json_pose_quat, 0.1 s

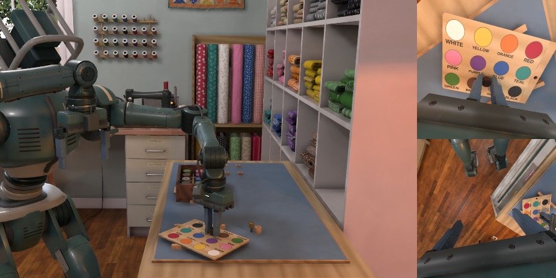R 350 -39 267, 0 0 -100, 0 100 0, 110. L 525 245 39, 0 0 -100, -100 2 0, 18. Base. Camera 1271 -649 560, -63 74 -22, 76 65 1
{"right": {"position": [0.350, -0.039, 0.267], "rotation": [0.000, 0.000, 1.000, 0.001], "gripper": 0.110}, "left": {"position": [0.525, 0.245, 0.039], "rotation": [0.000, -0.701, 0.713, -0.001], "gripper": 0.018}, "base": [0.000, 0.000, 0.000]}

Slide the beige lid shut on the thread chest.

{"right": {"position": [0.351, -0.039, 0.267]}, "left": {"position": [0.525, 0.245, 0.049], "gripper": 0.000}}
